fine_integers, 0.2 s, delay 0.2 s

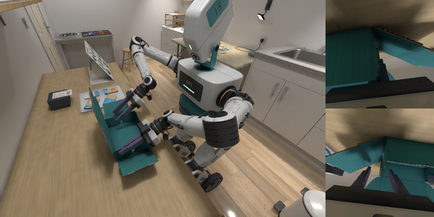R 531 -116 873, 80 0 -59, 0 100 0, 66. L 563 118 858, 93 0 -38, 0 100 0, 2. Base. Camera 579 553 1404, -35 -71 -61, -89 45 0
53080,-11580,87276,-45,22063,0,6630,56329,11800,85776,-8,19566,-14,226,0,0,0

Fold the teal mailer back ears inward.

52888,-11272,84883,-52,22377,-14,2630,56453,11861,85223,2,19705,21,21,-1,1,-5
